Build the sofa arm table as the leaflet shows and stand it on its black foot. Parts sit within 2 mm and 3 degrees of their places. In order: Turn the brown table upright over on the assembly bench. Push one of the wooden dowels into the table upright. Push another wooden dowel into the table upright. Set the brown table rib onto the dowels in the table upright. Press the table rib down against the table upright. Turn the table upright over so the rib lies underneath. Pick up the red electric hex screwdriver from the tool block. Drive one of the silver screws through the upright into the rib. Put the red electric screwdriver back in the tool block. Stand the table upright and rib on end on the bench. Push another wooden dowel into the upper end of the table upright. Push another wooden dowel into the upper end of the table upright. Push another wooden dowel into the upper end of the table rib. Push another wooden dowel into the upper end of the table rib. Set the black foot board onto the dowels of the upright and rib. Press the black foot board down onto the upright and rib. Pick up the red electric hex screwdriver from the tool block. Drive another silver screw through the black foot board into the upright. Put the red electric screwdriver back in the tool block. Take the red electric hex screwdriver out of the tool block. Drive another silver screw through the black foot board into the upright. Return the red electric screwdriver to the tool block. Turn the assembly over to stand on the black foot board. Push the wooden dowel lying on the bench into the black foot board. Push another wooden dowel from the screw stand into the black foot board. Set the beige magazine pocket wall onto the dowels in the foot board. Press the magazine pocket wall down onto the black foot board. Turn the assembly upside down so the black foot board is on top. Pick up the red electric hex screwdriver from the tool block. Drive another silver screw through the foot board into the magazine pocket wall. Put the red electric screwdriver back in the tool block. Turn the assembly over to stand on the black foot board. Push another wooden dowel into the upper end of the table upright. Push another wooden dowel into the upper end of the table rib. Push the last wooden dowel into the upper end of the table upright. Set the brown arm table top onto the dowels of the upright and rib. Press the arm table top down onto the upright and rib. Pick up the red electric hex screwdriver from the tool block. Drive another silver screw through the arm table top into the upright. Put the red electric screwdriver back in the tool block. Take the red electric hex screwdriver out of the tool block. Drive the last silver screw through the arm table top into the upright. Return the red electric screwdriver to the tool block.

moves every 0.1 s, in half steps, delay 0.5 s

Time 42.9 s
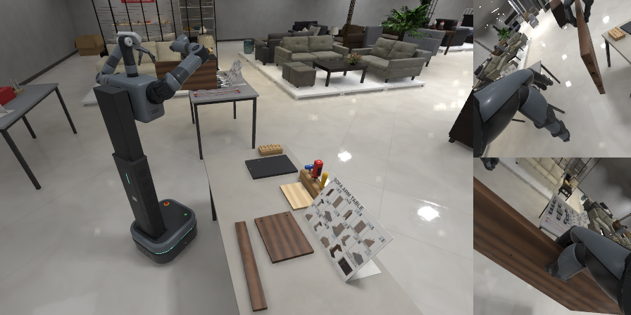C533 R390607737500600500486500599011t516532623i525560625m506560624r486559621e441565638 L309601750500600500418500443096t517513622i529394623m506393625r482393621e245618688

B501499556
B501499551
B500499547
B500499541
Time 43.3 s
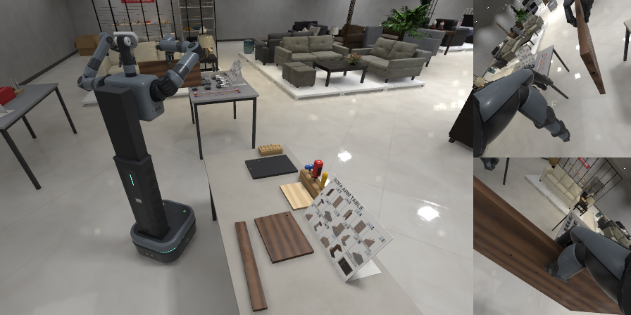C533 R361607743500600500467500594011t516532623i525560625m506560624r486559621e433565654 L280601741500600500431500428096t517513622i529394623m506393625r482393621e231618672

R503490494 L502498496 B501499534
B501499528
B501499523
R505492497 B500499517
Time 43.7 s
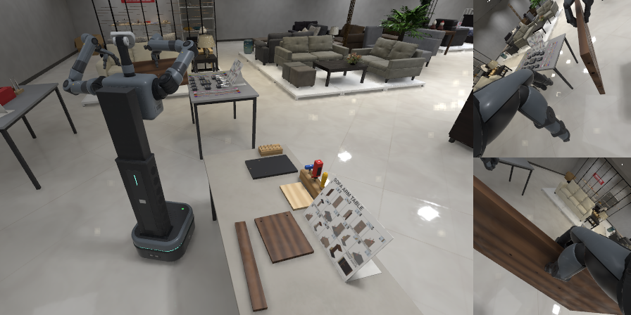C533 R333607745500600500449500586011t516532623i525560625m506560624r486559621e419565672 L254601727500600500446500416096t517513622i529394623m506393625r482393621e218618647

R505492497 L504498499 B500499510
Rt508544475i498472485m500487494r500493497
B495499497
B486499493
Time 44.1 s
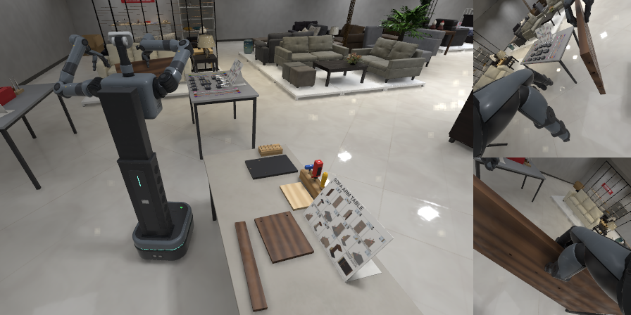C533 R318607743500600500441500581011t516532623i525560625m506560624r486559621e412565679 L241601717500600500455500411096t517513622i529394623m506393625r482393621e214618636

B477499486
R500484484 B468500478
R502482482 L502492482 B460501471
B453501467
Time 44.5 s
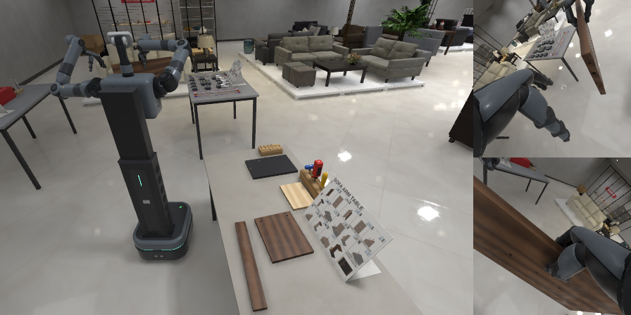C533 R315607743500600500439500579011t516532623i525560625m506560624r486559621e411565681 L238601715500600500457500409096t517513622i529394623m506393625r482393621e214617633

B446502466
B441503464
B436504463
L499498492 B434504465
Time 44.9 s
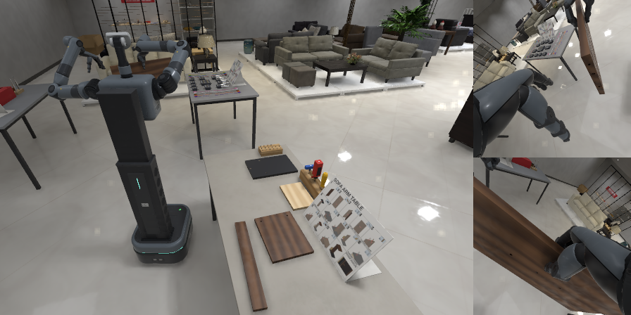C533 R316607732500600499440500580011t517532623i525560624m506560624r486559621e412565665 L240601705501600500456500410096t517513622i529394623m506393625r482393621e214617622

B432504468
B431504469
L498498494 B433504470
B434504472
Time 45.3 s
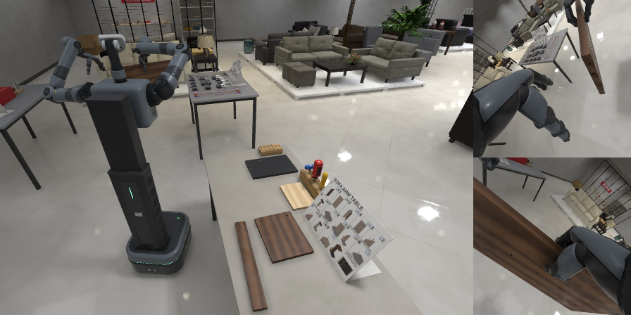C533 R328607709500600500446500584011t517532623i525560624m506560624r486559621e417565633 L249601688500600500449500414096t517513622i529394623m506393625r482393621e216617607

B438504476
B443503480
B449503484
R496494500 L496500500 B455502486
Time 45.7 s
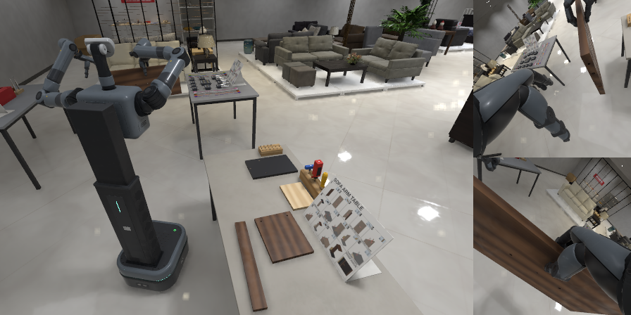C533 R336607683500600500453500588011t517532623i525560624m506560624r486559621e419565605 L256601669500600500442500418096t517513622i529394623m506393625r482393621e217617593

B464502489
R500494502 B473502492
B482502495
B490502499
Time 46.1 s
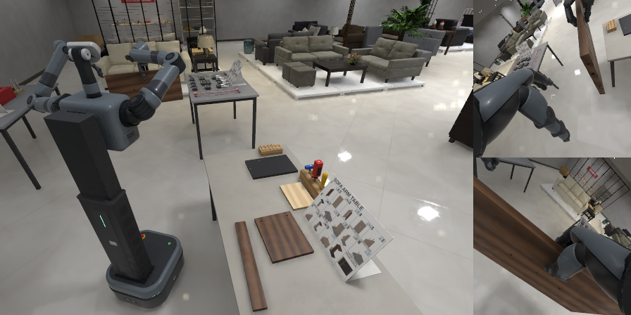C533 R343607655500600500461500592011t517532623i525560624m506560624r486559620e419565571 L262601648500600500435500424096t517513622i529394623m506393625r482393621e216617576

hold
hold
hold
hold
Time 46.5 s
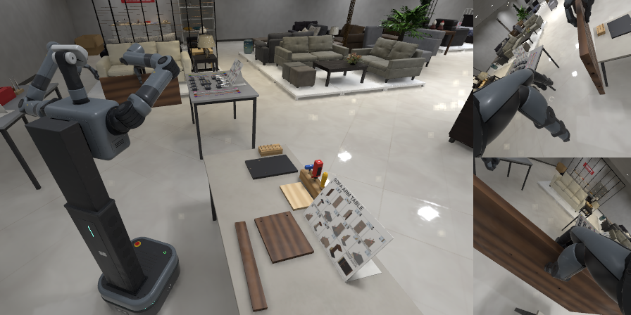C533 R344606637500600500466500594011t517532623i525560624m506560624r486559621e416565549 L263600634500600500432501427096t517513622i529394623m506393625r482393621e214617564

hold
hold
hold
hold
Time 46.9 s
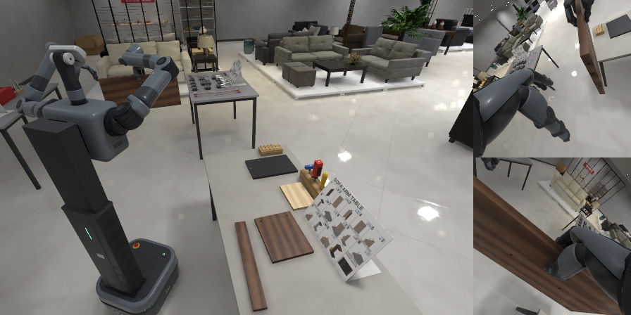C533 R343607637500600500465500594011t517532623i525560624m506560624r486559621e416565549 L262601633500600500432500426096t517513622i529394623m506393625r482393621e213617563

hold
B500500500
E491503
E468509
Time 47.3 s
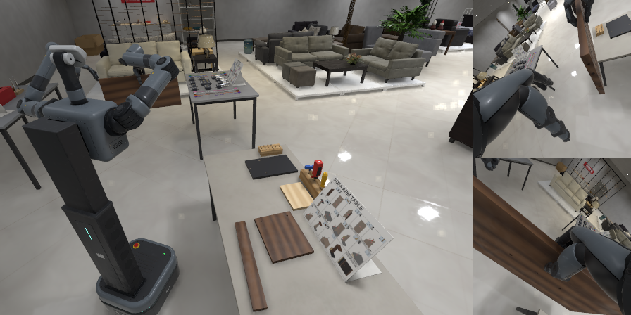C533 R344607636500600500465500594011t517532623i525560624m506560624r486559620e416565548 L262601633500600500432500427096t517513622i529394623m506393625r482393621e214617563

E437518
E404527
E378535
E362539
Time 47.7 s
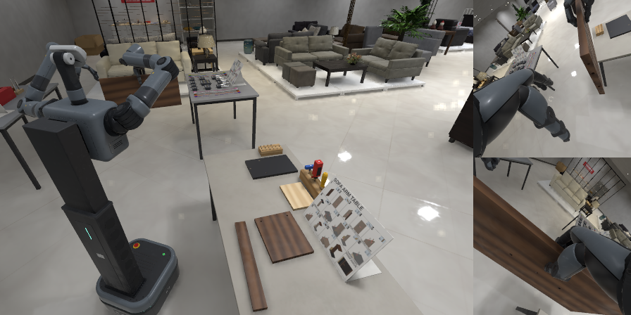C533 R344607637500600500466500594011t517532623i525560624m506560624r486559620e416565548 L262601633500600500432500427096t517513622i529394623m506393625r482393621e214617563

E359540
E369537
E391531
E422522
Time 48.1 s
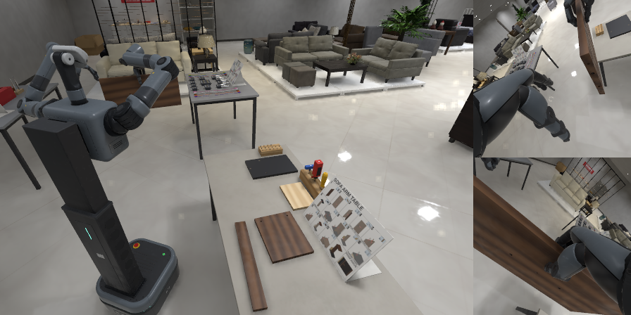C533 R344607637500600500466500594011t517532623i525560624m506560624r486559620e416565548 L262601633500600500432500427096t517513622i529394623m506393625r482393621e214617563

Rr500495498
hold
hold
hold
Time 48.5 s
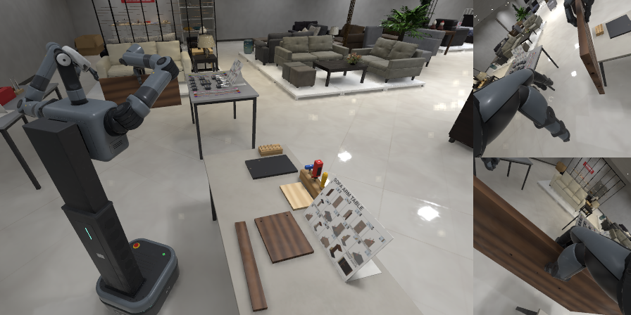C533 R344607637500600500465500594011t517532623i525560624m506560624r486559620e416565548 L262601633500600500432500427096t517513622i529394623m506393625r482393621e214617563

hold
hold
hold
R528518479500490500500
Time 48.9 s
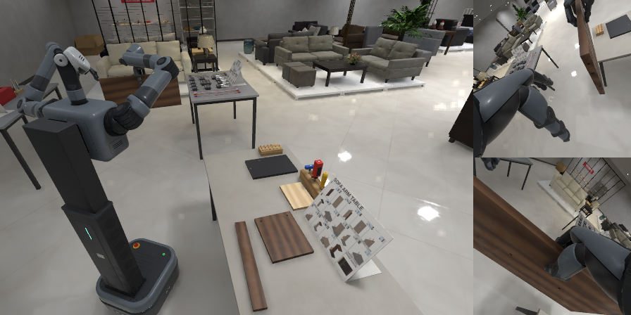C533 R344607637500600500465500594011t517532623i525560624m506560624r486559621e416565548 L262601633500600500432500427096t517513622i529394623m506393625r482393621e214617563

R557546460500478500500
R573558454500474500500
R575554453500474500500e566530453
R570554455500474500500e558528452
R564556454501474498500e554532453
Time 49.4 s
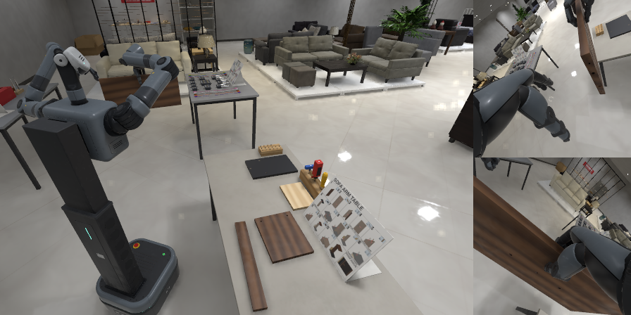C533 R344607636500600500464500593011t517532623i525560624m506560624r486559621e416565548 L262601633500600500432500427096t517513622i529394623m506393625r482393621e214617563

R559554455501476498500e547532452
R563554456498476499500e541530452
R567556456498474499500e536528452
R570556455500474500500e532528453
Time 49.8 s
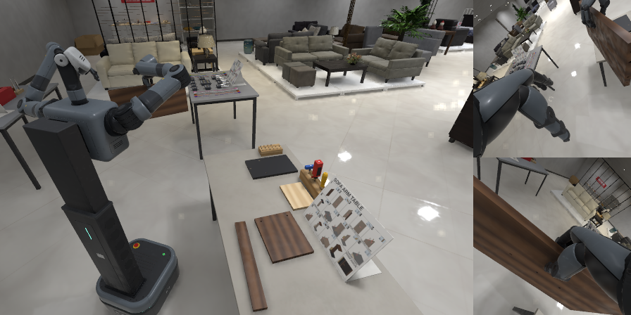C533 R362623626500600500445500584011t517532623i525560624m506560624r486559620e434574537 L263601633500600500432500427096t517513622i529394623m506393625r482393621e214617563

R567554456500476500500e527526455
R565554455499476497500e523526460
R563554456499474497500e519524463
R563556456498474499500e517524464
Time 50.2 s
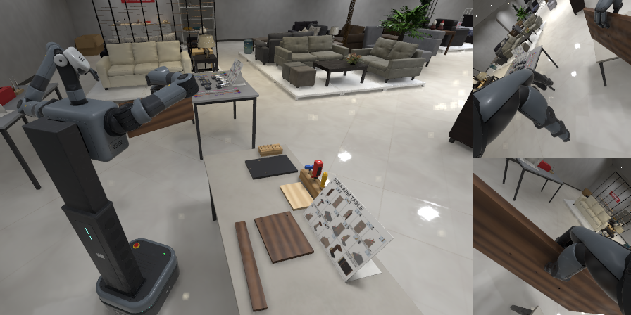C533 R375637617500600500430500571011t517532623i525560624m506560624r486559620e444581526 L262601633500600500432500427096t517513622i529394623m506393625r482393621e214617563

R564556454500474500500e513522468
R565554455501474498500e510516470
R567554456501474498500e508516475
R565554457499474497500e507520483
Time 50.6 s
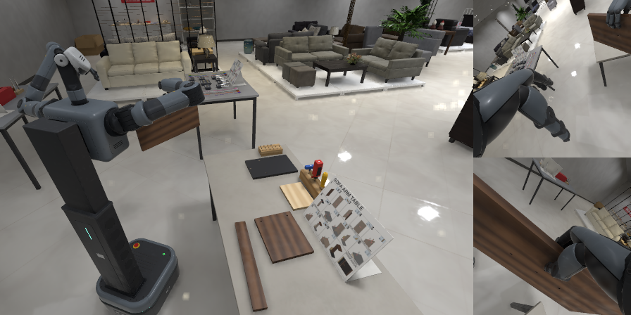C533 R389649608500600500419500559011t517532623i525560624m506560624r486559620e449586519 L263601633500600500432500427096t517513622i529394623m506393625r482393621e214617563

R565556457499474497500e506520485
R565556457501476498500e505518487
R565556455500474500500e504518489
R563552456498474499500e503518499
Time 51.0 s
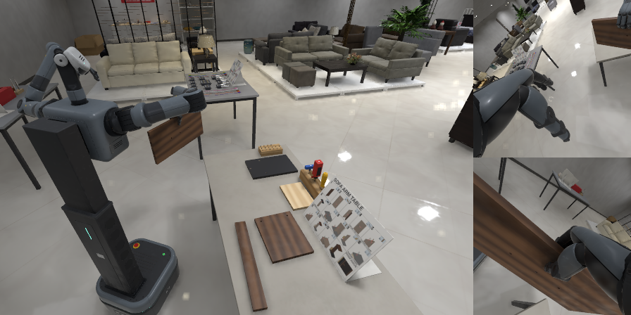C533 R405665598499600500408499539011t517532623i525560624m506560624r486559620e452592510 L263601633500600500432500427096t517513622i529394623m506393625r482393621e214617563

R563552456499476497500e503520499
R560550459501476498500e503522499
R557548460501476498500e502520501
R556546462499478497500e500520504
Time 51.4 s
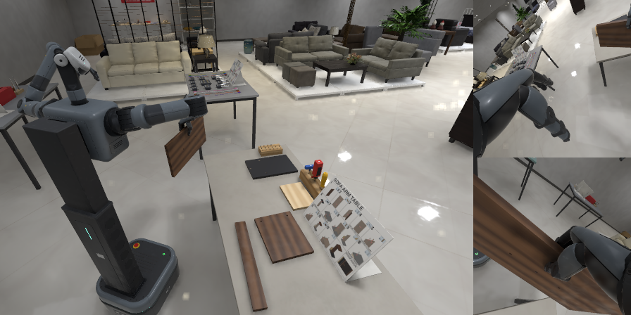C533 R419679589499600500402499521011t517532623i525560624m506560624r486559620e454597507 L263601633500600500432500427096t517513622i529394623m506393625r482393621e214617563

R557548460499478497500e500520506
R556548462501478498500e501522509
R556548462501478498500
R552546463500478496500
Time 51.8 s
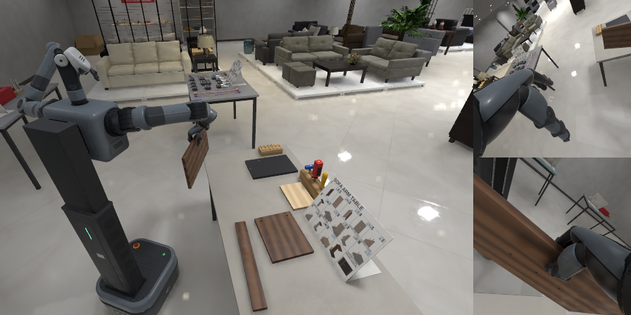C533 R432691581499600500400499505011t517532623i525560624m506560624r486559620e454601506 L263601633500600500432500427096t517513622i529394623m506393625r482393621e214617563

R530540469502484479500
R505534476507490462500
R487524484509496456500
R478516491509498461500
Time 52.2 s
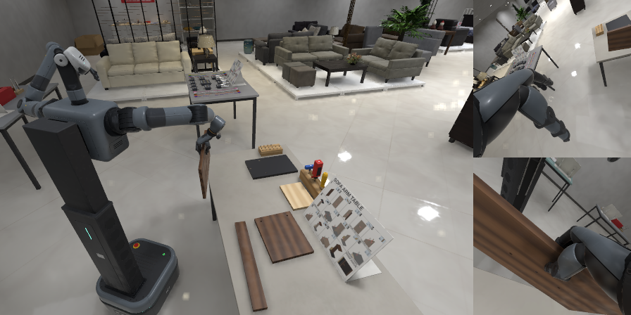C533 R445703573499600500401499487011t517532623i525560624m506560624r486559620e454606508 L263601633500600500432500427096t517513622i529394623m506393625r482393621e214617563

R474516496510500463500
R475520497510500463500
R476526495509500461500
R476528495509500461500
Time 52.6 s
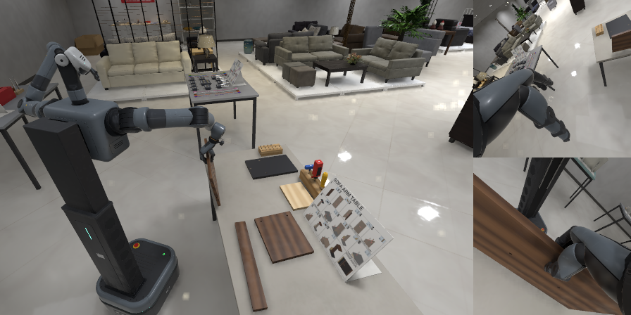C533 R451714567517598503404517477011t517532623i525560624m506560624r486559620e454609507 L263601633500600500432500427096t517513622i529394623m506393625r482393621e214617563

R476532495510500463500e497524512
R475534497510500463500e495534517
R478538495511500461500e492546520
R485546494509500461500
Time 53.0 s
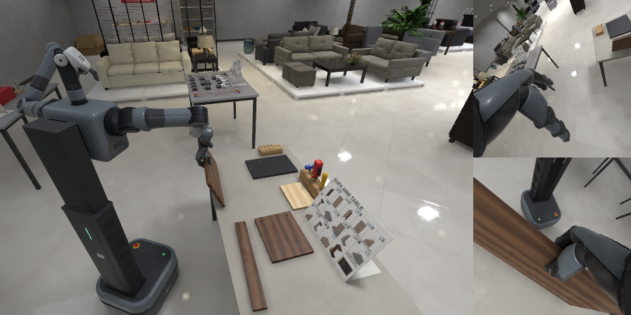C533 R448720566543590510413544478011t517532623i525560624m506560624r486559620e454607505 L263601633500600500432500427096t517513622i529394623m506393625r482393621e214617563

R491552494509500463500
R493556495509498463500
R491554494509498463500
R491554496510500463500
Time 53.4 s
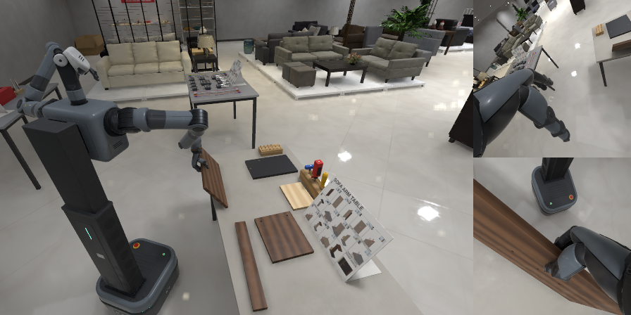C533 R444728566566574515428568482011t517532623i525559624m506559624r486559620e454613507 L262601633500600500432500427096t517513622i529394623m506393625r482393621e214617563

R491554496510500463500
R493552497508500464500
R494552498507500466500
R497550497507498471500
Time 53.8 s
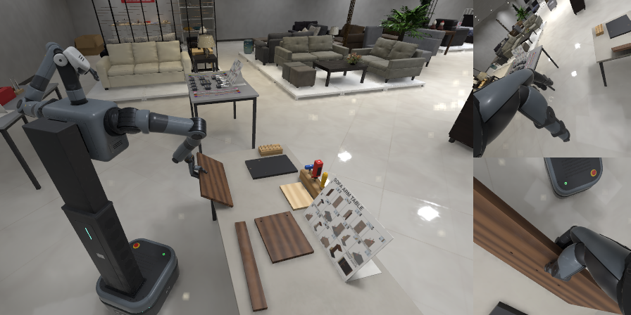C533 R442740565585549520453587488011t516532623i525560624m506560624r486559620e448631514 L263601633500600500432500427096t517513622i529394623m506393625r482393621e214617563

R497540497507498477500
R497528497505500483500
R496518499503500488500
R498512499503500493500
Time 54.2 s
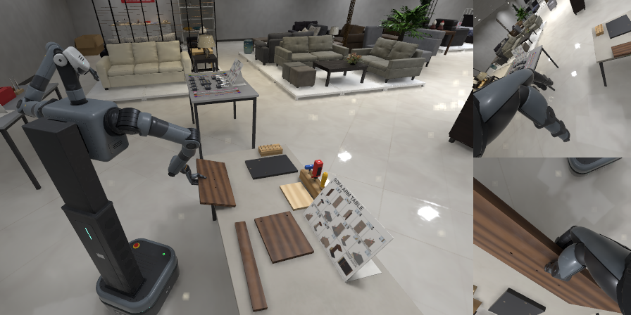C533 R440750565594526522475597493011t516532623i525560624m506560624r486560620e441644519 L262601633500600500432500427096t517513622i529394623m506393625r482393621e214617563

R498510499503498493500
R499512497501498492500
R499512497500500494500
R501510498502500494500
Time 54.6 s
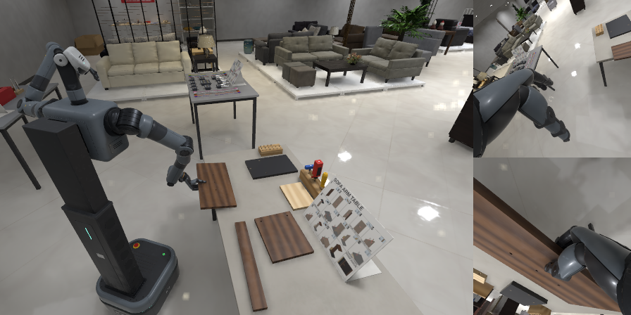C533 R440758565597508523493600498011t516532623i525560624m506560624r486560621e428657522 L263601633500600500432500427096t517513622i529394623m506393625r482393621e214617563

R500504500
hold
hold
R498500499t504524491i499485494m500493497r500497499
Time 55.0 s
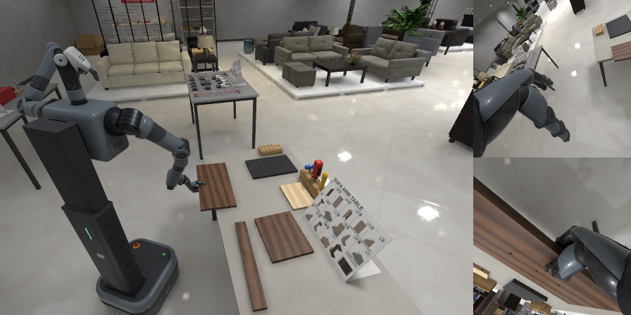C533 R440761565597502524498600499011t516532623i525560624m506560624r486560621e424660522 L263601633500600500432500427096t517513622i529394623m506393625r482393621e214617563

R496500499t500499500i500499500m500499500r500499500
Ri500501500m500501500r500501500
Rt500499500i500501500m500501500r500502500
Rt500499499i500501499m500502499r500502500
Rt500498499i500502499m500502499r500503500
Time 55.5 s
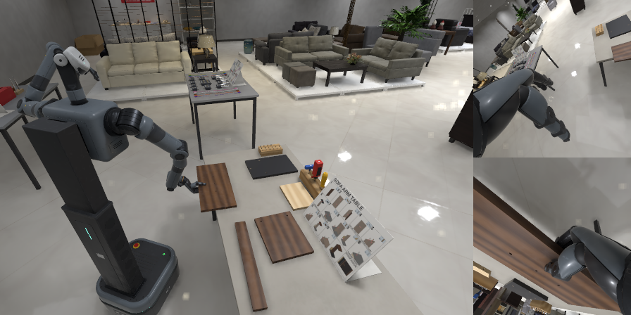C533 R440762565597500524500600500011t516532623i525560624m506560625r486560621e422662522 L263601633500600500432500427096t517513622i529394623m506393625r482393621e214617563

Rt501492500i501508500m500507499r499507500
Rt501494501i501509500r499506500
Rt501496501i500505501
Rt500498500i500503500m500503500r500503500
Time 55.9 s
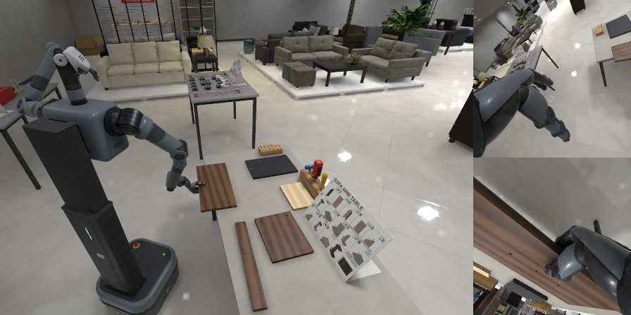C533 R440762565597500524500600500016t516530623i525562625m506562625r486562621e422662522 L262601633500600500432500427096t517513622i529394623m506393625r482393621e214617563

Rt500494500i500505500m500506500r499507500
hold
hold
hold
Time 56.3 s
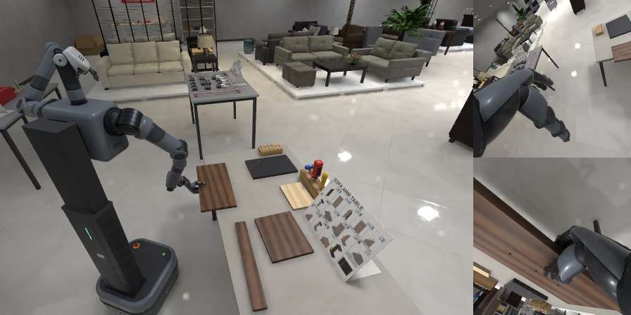C533 R440762565597500524500600500028t516524623i526569624m506568624r486568621e422662522 L262601633500600500432500427096t517513622i529394623m506393625r482393621e214617563

hold
R498500499
R493500497
R483500495
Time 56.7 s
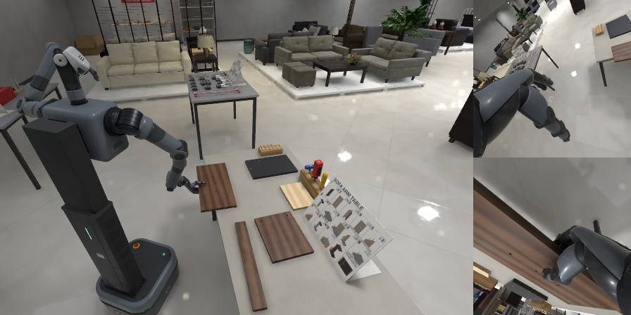C533 R440762565597500524500600500038t517520623i526574624m506574624r485574621e422662522 L262601633500600500432500427096t517513622i529394623m506393625r482393621e214617563

R471500493
R461500491
R452500489e484508507
R448500490
R451500489
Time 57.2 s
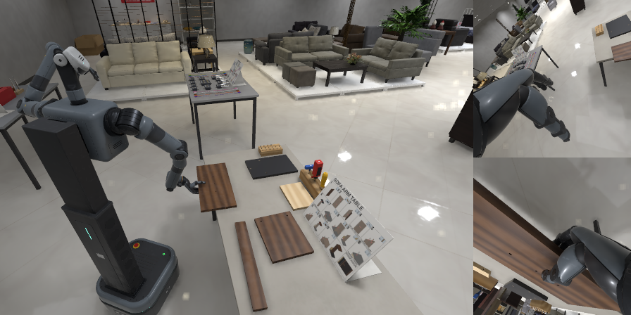C533 R439762564597500524500600500041t517518623i526576624m506575624r485576621e421662522 L262601633500600500432500427096t517513622i529394623m506393625r482393621e214617563

R453500488
R471500493
hold
hold
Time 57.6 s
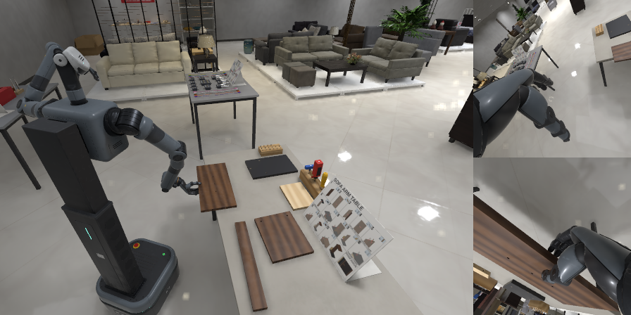C533 R431762562597500524500600500041t517518623i526576624m506575624r485576621e419664522 L262601633500600500432500427096t517513622i529394623m506393625r482393621e214617563

hold
hold
hold
R502500501
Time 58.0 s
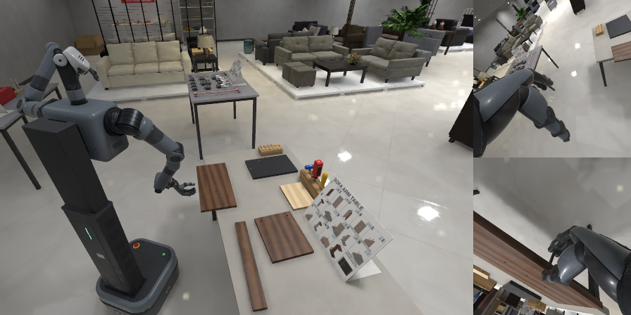C533 R422762560597500524500600500041t517518623i526576624m506575624r485576621e416666522 L262601633500600500432500427096t517513622i529394623m506393625r482393621e214617563

R503502503
hold
R500500500
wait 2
R488466513503522510500 L523538501500506500500
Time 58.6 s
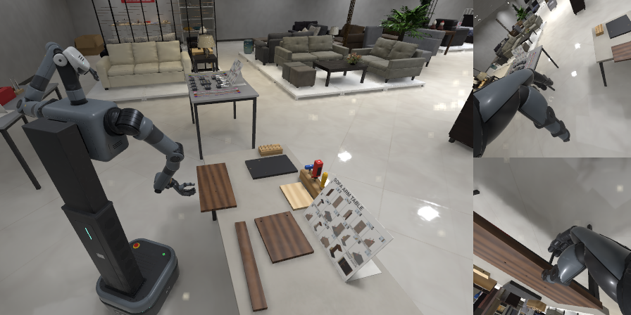C533 R422762560597500524500600500041t517518623i526576624m506575624r485576621e415666522 L262601633500600500432500427096t517513622i529394623m506393625r482393621e214617563

R479430526503542519500 L546576503500514500500
R477416536504548523500 L554590505500516500500
R477416536504550523500e536464517 L554590505500514500500
R478414534504552523500 L553590502500514500500
R477414532504550523500 L549582500500514500500
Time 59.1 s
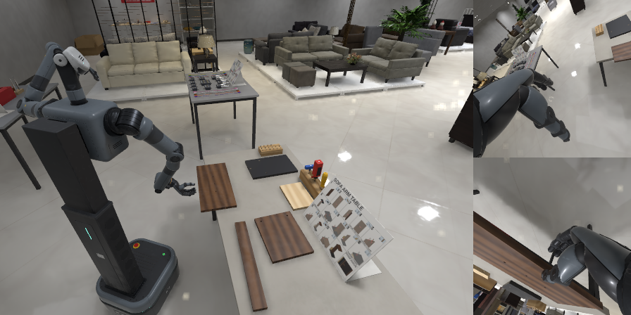C533 R422762560598501522499600500041t517518623i526576624m506575624r485576621e417665523 L263601633500600500432501427096t517513622i529394623m506393625r482393621e214619563

R478412532506550524500 L530548499501510498500
R478408534507550525500 L511516500
R478404534512548524500
R476400533518544525500
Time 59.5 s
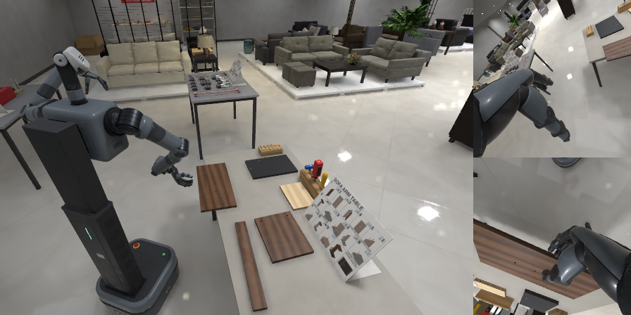C533 R417747566598516491484599505041t517518623i526576624m506575624r485576621e424659525 L273619634500600500425500434096t517513622i529394623m506393625r482393621e215627562

R477396532524540525500
R482394529528538526500
R496394526531536525500
R511390522533536524500e541466458
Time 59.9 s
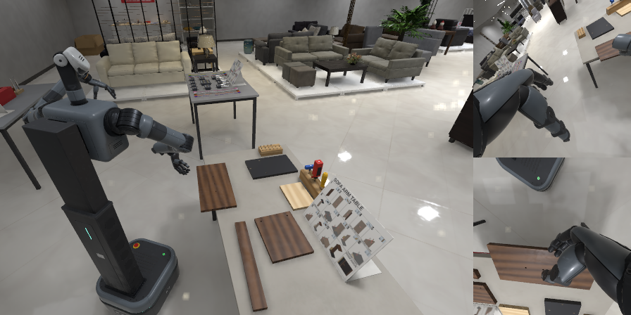C533 R411726573581537455469593520041t517518623i526576624m506575624r485576621e431652526 L280630634501600500420500440096t517513622i529394623m506393625r482393621e216632561

R527394513533534524500
R543396506533532524500
R553402502530530523500
R558402500530526521500
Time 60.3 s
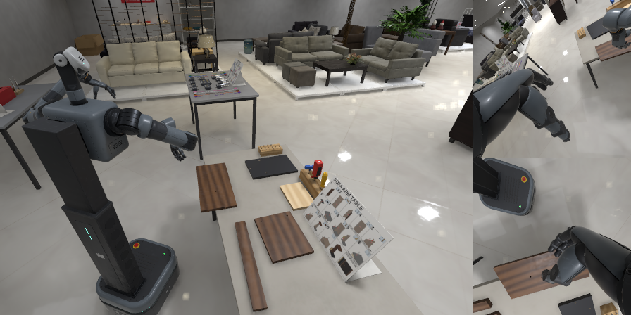C533 R406703579556561444461579547041t517518623i526576624m506575624r485576621e438647520 L280630634501600500420501440096t517513622i529394623m506393625r482393621e216632561

R559404498529520518500
R557404497528516516500
R555404498527510513500
R556406499528506511500
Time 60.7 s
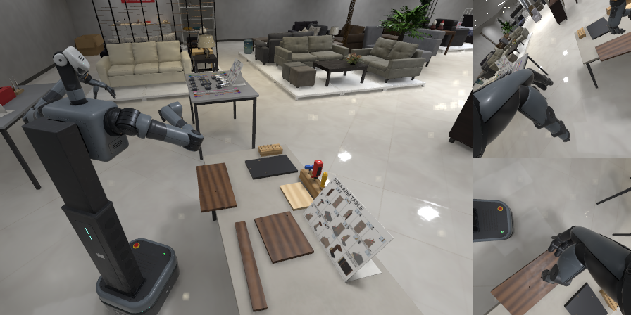C533 R410684582533580450462559571041t517518623i526576624m506575624r485576621e445641510 L280630634501600500420501440096t517513622i529394623m506393625r482393621e216632561

R557406497529504509500e500498468
R555408496529504509500
R555408496529504509500
R553414498525504508500
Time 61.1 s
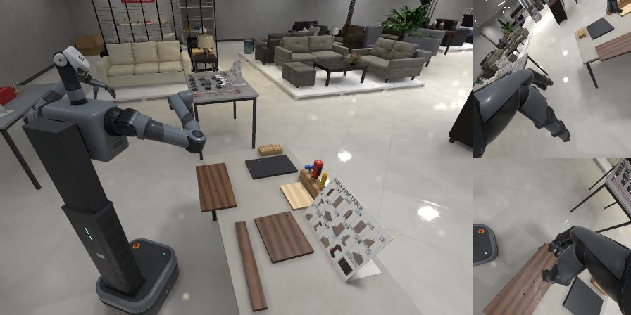C533 R423660582512594469469533589041t517518623i526576624m506575624r485576621e451633493 L280630634501600500420501440096t517513622i529394623m506393625r482393621e216632561

R533446498515502506500
hold
hold
hold
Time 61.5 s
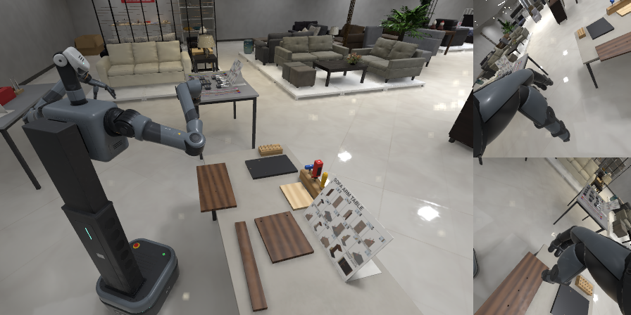C533 R434642583504599488469513594041t517518623i526576624m506575624r485576621e450633488 L280630634501600500420501440096t517513622i529394623m506393625r482393621e216632561

hold
hold
B502500498
B508500490
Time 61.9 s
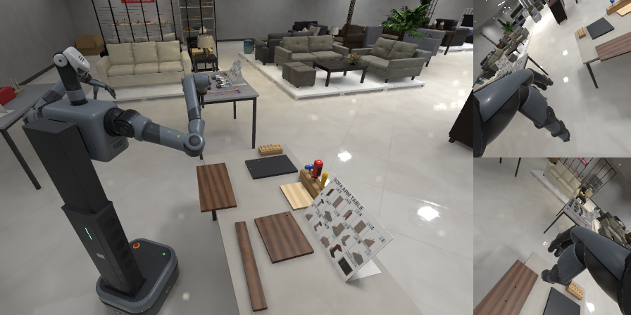C533 R441631583499600500470499596041t517518623i526576624m506575624r485576621e450633487 L280630634501600500420501440096t517513622i529394623m506393625r482393621e216632561

B517500479
R505502504 L504502506499500502500 B526499467
B535499457
L508502507 B542498449
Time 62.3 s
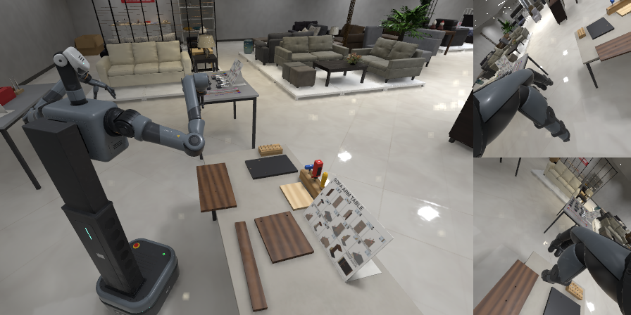C533 R441631583500600500471500596041t517518623i526576624m506575624r485576621e450633487 L280630634501600500420501440096t517513622i529394623m506393625r482393621e217632561

L507502504 B548497442
B554497435
R503500496 B560496431
L504500501 B563496426
